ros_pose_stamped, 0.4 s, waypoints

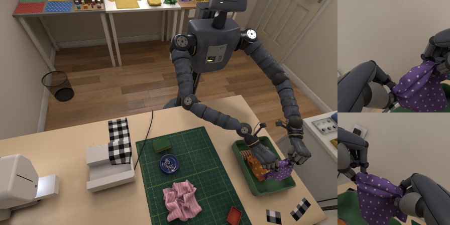R 787 36 901, 55 31 -78, 80 8 60, 0, tips 17 58 120, 15 72 125, 6 45 63, -10 43 56, -22 42 51. L 804 132 911, 50 -40 -77, -78 16 -60, 0, tips 8 -40 124, 18 -50 125, 6 -45 62, -10 -43 56, -22 -42 51. Base. Camera 874 -573 1677, -54 23 -81, 28 96 8
right_pose: {position: {x: 0.7871, y: 0.0356, z: 0.9012}, orientation: {x: 0.602, y: 0.726, z: 0.311, w: 0.121}}
right_gripper: {position: 0.0000}
right_thumb: {thumb_x: 0.0170, thumb_y: 0.0581, thumb_z: 0.1204}
right_index: {index_x: 0.0153, index_y: 0.0722, index_z: 0.1253}
right_middle: {middle_x: 0.0062, middle_y: 0.0452, middle_z: 0.0628}
right_ring: {ring_x: -0.0100, ring_y: 0.0431, ring_z: 0.0558}
right_little: {little_x: -0.0218, little_y: 0.0417, little_z: 0.0511}
left_pose: {position: {x: 0.8038, y: 0.1316, z: 0.9111}, orientation: {x: -0.557, y: 0.756, z: -0.330, w: 0.090}}
left_gripper: {position: 0.0000}
left_thumb: {thumb_x: 0.0077, thumb_y: -0.0399, thumb_z: 0.1245}
left_index: {index_x: 0.0182, index_y: -0.0498, index_z: 0.1253}
left_middle: {middle_x: 0.0063, middle_y: -0.0452, middle_z: 0.0624}
left_ring: {ring_x: -0.0097, ring_y: -0.0429, ring_z: 0.0559}
left_little: {little_x: -0.0217, little_y: -0.0416, little_z: 0.0512}
base: {forward: 0.0000, left: 0.0000, turn_left: 0.000}

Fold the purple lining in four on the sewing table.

right_pose: {position: {x: 0.7790, y: 0.0348, z: 0.9072}, orientation: {x: 0.603, y: 0.727, z: 0.307, w: 0.116}}
right_thumb: {thumb_x: 0.0173, thumb_y: 0.0667, thumb_z: 0.1165}
right_index: {index_x: 0.0177, index_y: 0.0565, index_z: 0.1211}
right_middle: {middle_x: 0.0063, middle_y: 0.0449, middle_z: 0.0626}
right_ring: {ring_x: -0.0101, ring_y: 0.0434, ring_z: 0.0555}
right_little: {little_x: -0.0214, little_y: 0.0416, little_z: 0.0513}
left_pose: {position: {x: 0.7963, y: 0.1322, z: 0.9162}, orientation: {x: -0.557, y: 0.758, z: -0.329, w: 0.085}}
left_thumb: {thumb_x: 0.0167, thumb_y: -0.0626, thumb_z: 0.1170}
left_index: {index_x: 0.0209, index_y: -0.0294, index_z: 0.1156}
left_middle: {middle_x: 0.0063, middle_y: -0.0449, middle_z: 0.0626}
left_ring: {ring_x: -0.0098, ring_y: -0.0425, ring_z: 0.0560}
left_little: {little_x: -0.0210, little_y: -0.0408, little_z: 0.0519}
